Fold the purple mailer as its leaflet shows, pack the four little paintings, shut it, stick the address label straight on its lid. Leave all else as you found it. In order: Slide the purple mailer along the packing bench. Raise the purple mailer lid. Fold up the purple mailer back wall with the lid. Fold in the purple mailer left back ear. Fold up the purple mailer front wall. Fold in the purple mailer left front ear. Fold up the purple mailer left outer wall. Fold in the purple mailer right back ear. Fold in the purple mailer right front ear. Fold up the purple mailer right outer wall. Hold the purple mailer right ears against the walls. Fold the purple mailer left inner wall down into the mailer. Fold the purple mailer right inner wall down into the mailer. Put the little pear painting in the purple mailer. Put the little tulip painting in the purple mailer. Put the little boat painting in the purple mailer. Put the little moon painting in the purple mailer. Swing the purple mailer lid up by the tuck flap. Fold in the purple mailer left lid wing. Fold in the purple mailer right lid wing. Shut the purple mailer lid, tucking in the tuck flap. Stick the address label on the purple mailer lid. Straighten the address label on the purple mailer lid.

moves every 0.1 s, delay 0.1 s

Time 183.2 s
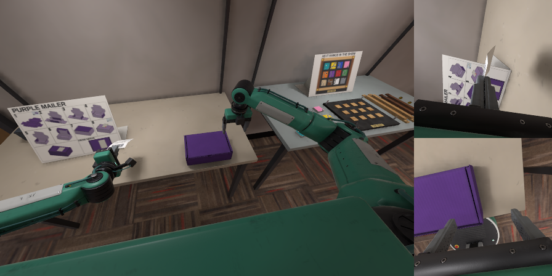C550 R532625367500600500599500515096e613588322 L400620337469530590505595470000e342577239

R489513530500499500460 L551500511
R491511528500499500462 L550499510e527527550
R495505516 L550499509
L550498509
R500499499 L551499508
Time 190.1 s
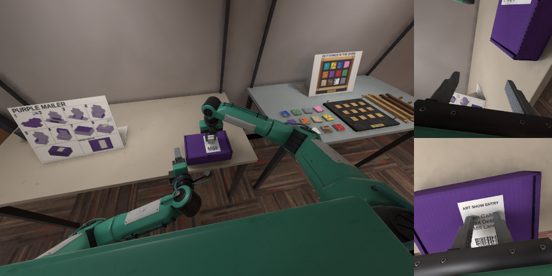C550 R504644369500600500599500517035e588599329 L467624328470531590506595469080e402641255

R503507490
R502510495
R500507498
R500504498
R500498497 L499500500
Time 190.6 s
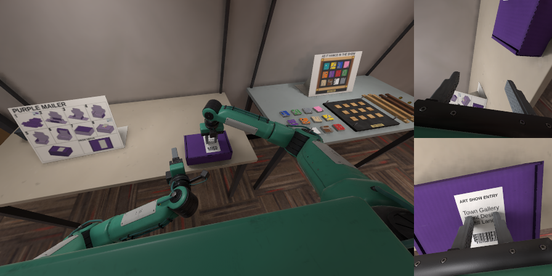C550 R504646366500600501599500517035e589600328 L466624328470531590505595469080e400641254

R500492495
R501493490
R502499486
R502507489
R501510495
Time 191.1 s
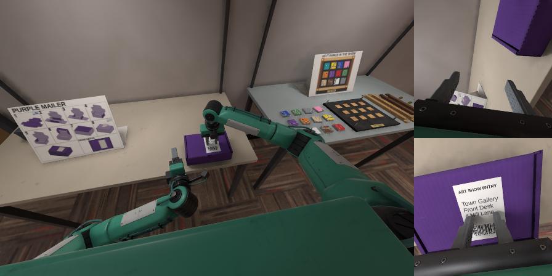C550 R505645361500600500599500517035e591600327 L466624328470531590505595469080e400641254

R500507499
R500504499
R501498498
R501492495
R501493490
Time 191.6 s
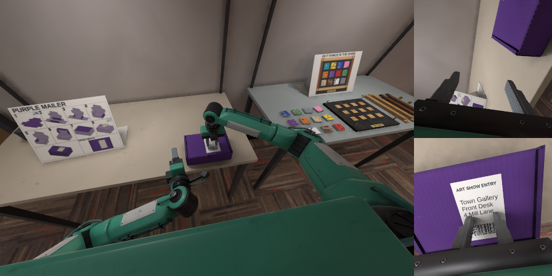C550 R505646361500600500599500517035e592601327 L466624328470531590505595469080e400641254

R502499487e505499499
R502507489
R501509495
R500507498
R500504498
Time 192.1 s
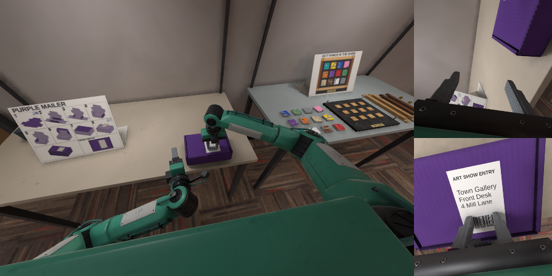C550 R506646357500600500599500517034e593601326 L466624328470531590505595469080e400641254

R500498497
R500493495
R501493491
R502499487
R502506489
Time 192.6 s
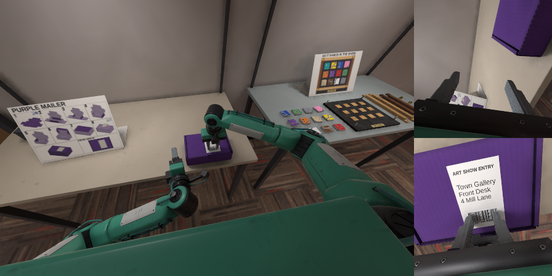C550 R506645354500600500599500517035e594601326 L466624328470531590505595469080e400641254

R501510494
R500507498
R500503499
R500491499
R502477499500500500540
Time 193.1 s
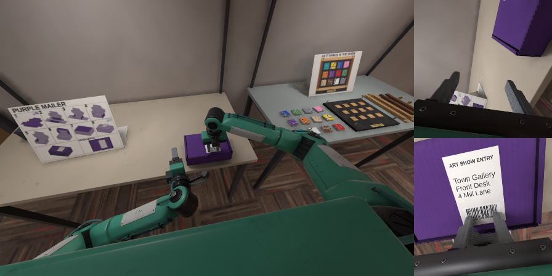C550 R506646352500600500599500517035e595602325 L466624328470531590505595469080e400641254

R512467499500500500540
R525467498500500499540e523475502
R534472498500500500520e533469499
R538477498e535475493
R539481498e533483488
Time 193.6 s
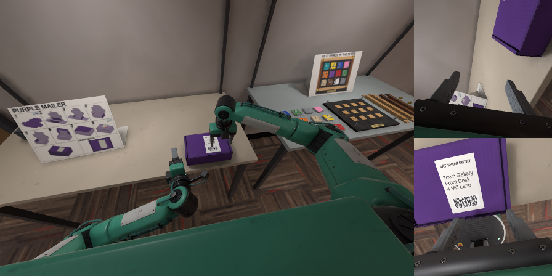C550 R518631352500600500599500517080e604593326 L466624328470531590505595469080e400641254

R539481498
R539482497
R539481497
R539481498
R536482498
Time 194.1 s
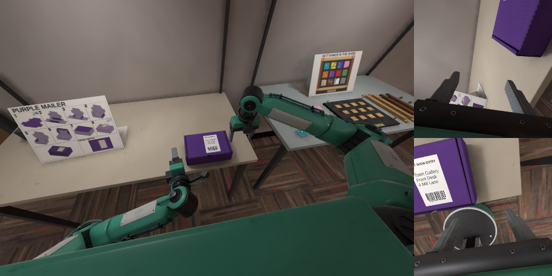C550 R539622352499600500599501517080e622584317 L466624328470531590505595469080e399641254

R522489498
hold
hold
R499499500
R500499499
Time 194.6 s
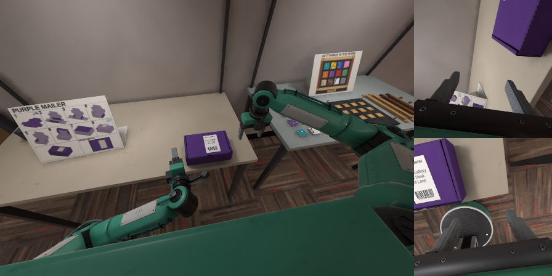C550 R547618352500600500599500517080e630580311 L466624328470531590505595469080e399641254

hold
hold
L500500499
hold
R500499499
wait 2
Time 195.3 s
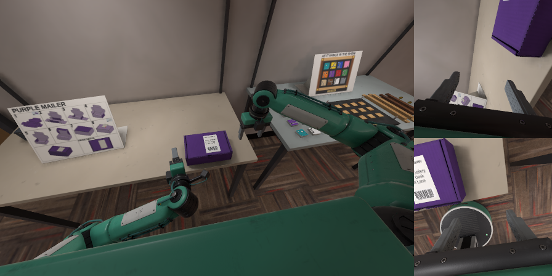C550 R547618352500600500599500517080e630580311 L466624328470531590505595469080e400641254

hold
hold
hold
hold
hold
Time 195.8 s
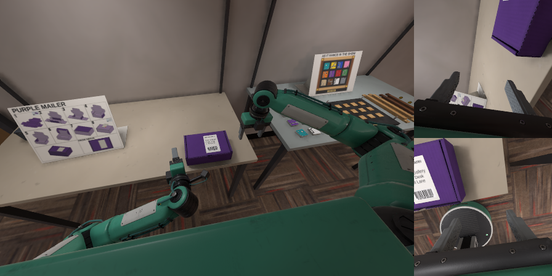C550 R547618352500600500599500517080e630580311 L466624328470531590505595469080e400641254

hold
hold
hold
hold
hold
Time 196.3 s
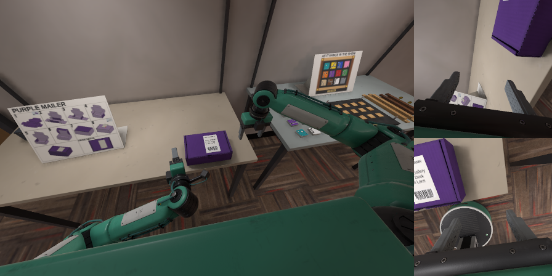C550 R547618352500600500599500517080e630580311 L466624328470531590505595469080e400641254

done
